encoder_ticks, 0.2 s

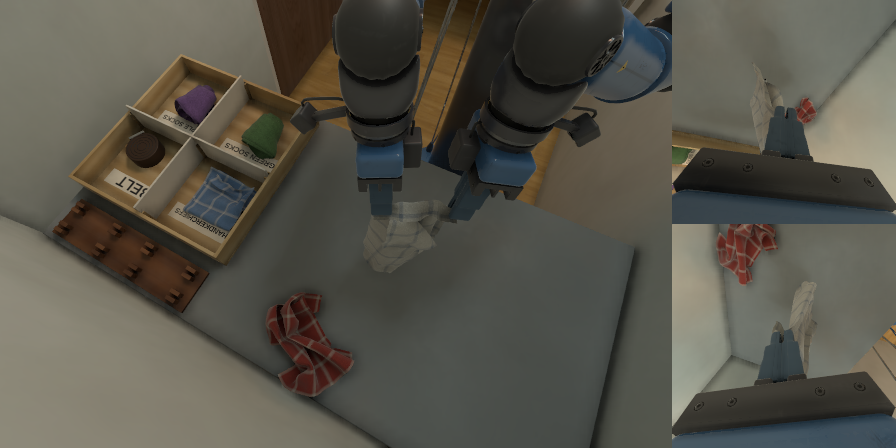R joints -19 6 116 8 -107 -94, 469 -53 309, 20 21 -96, -87 -41 -27, 3. L joints -32 1 122 -10 -109 -38, 423 45 309, 29 2 -96, 87 41 27, 2. Torso joints 838. Base. Camera 664 9 731, -30 -22 -93, -50 86 -4
1835,2116,3371,2139,832,979,3,1681,2056,3441,1929,810,1617,2,838,0,0,2048

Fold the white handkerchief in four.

1829,2111,3379,2120,843,1034,1,1699,2061,3437,1939,826,1552,5,838,0,0,2048
